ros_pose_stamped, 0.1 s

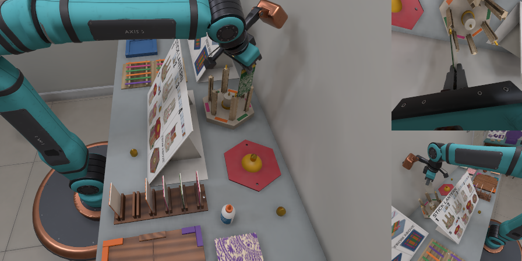R 554 362 241, 25 44 -86, -87 49 0, 3. Base. Camera 648 -237 700, -25 55 -79, 92 39 -2
pose: {position: {x: 0.5538, y: 0.3619, z: 0.2411}, orientation: {x: -0.486, y: 0.833, z: 0.131, w: 0.229}}
gripper: {position: 0.0031}
base: {forward: 0.0000, left: 0.0000, turn_left: 0.000}

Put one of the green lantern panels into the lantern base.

pose: {position: {x: 0.5542, y: 0.3618, z: 0.2269}, orientation: {x: -0.486, y: 0.833, z: 0.131, w: 0.229}}
gripper: {position: 0.0005}
base: {forward: 0.0000, left: -0.0001, turn_left: 0.000}
